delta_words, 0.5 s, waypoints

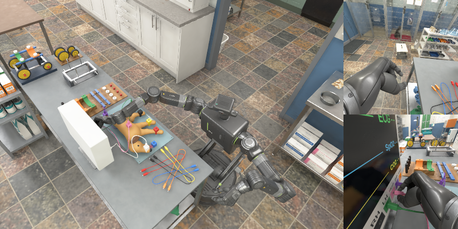R -469 1312 960, -55 73 -40, -67 -9 74, 0, tips 10 37 123, 16 58 126, 7 45 62, -10 43 56, -22 42 51. L 279 1194 471, -59 75 30, 46 1 89, 9, tips 15 -30 124, 15 -64 125, 6 -43 74, -10 -40 66, -22 -39 60. Base. Camera 1446, 3 76 65, 100 -5 0

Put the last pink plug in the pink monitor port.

R left 2 near 12 ccw 1t508526489i504473487m500499500r500500500l501500500 L left 1 tipaway 0 open 1t500501500i500499500m500500500r500500500l500500500 B500500500
